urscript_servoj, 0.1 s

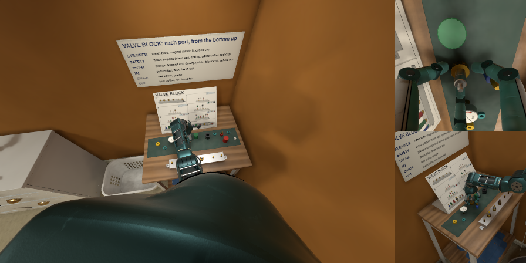R joints -35 29 57 -30 -58 -129, 521 257 32, -1 0 -100, -100 10 1, 46, tips 0 -32 152, 27 15 152, -27 16 153. Torso joints 812. Base. Head 20 57. Camera 96 24 844, 51 18 -84, 34 -94 0
servoj([-0.6185, 0.5122, 0.9901, -0.5208, -1.0101, -2.2558])
rq_move(176)
set_thumb([0.000, -0.032, 0.152])
set_index([0.027, 0.015, 0.152])
set_middle([-0.027, 0.016, 0.153])
set_torso([0.812])
set_base([0.000, 0.000, 0.0000])
set_head([0.3430, 0.9954])

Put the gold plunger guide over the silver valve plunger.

servoj([-0.6184, 0.5199, 0.9296, -0.5410, -0.9611, -2.2217])
rq_move(192)
set_thumb([0.000, -0.026, 0.152])
set_index([0.023, 0.013, 0.152])
set_middle([-0.023, 0.013, 0.153])
set_base([0.000, 0.000, 0.0002])
